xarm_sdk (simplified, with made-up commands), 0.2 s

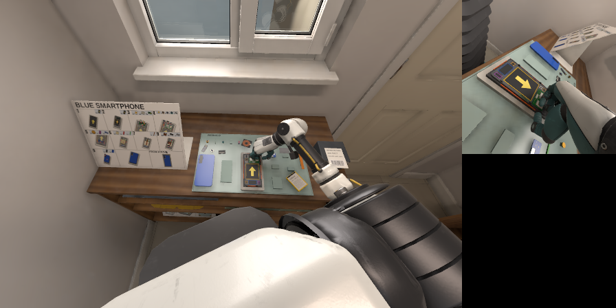R 374 -314 34, 0 0 -100, 37 93 0, 6, tips 17 32 107, 18 62 107, 7 43 74, -10 40 66, -21 39 60. Base. Camera 63 -31 708, 49 -21 -85, -39 -92 1
arm.set_servo_cartesian([373.8, -314.3, 33.7, 179.9, 0.1, 158.5])
arm.set_gripper_position(49)
arm.move_thumb(17.4, 32.2, 106.6)
arm.move_index(17.9, 62.1, 107.3)
arm.move_middle(6.6, 43.4, 74.3)
arm.move_ring(-9.8, 40.0, 65.8)
arm.move_little(-21.1, 38.8, 59.8)
base.move(0.0, 0.0, 0.0)

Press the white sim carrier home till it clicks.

arm.set_servo_cartesian([379.5, -338.2, 42.2, 179.3, 0.1, 157.5])
arm.set_gripper_position(0)
arm.move_thumb(18.4, 40.2, 102.6)
arm.move_index(18.9, 55.1, 104.3)
arm.move_middle(6.6, 43.4, 71.3)
arm.move_ring(-9.8, 39.9, 62.8)
arm.move_little(-21.1, 38.8, 56.8)
base.move(0.0, -0.1, 0.0)
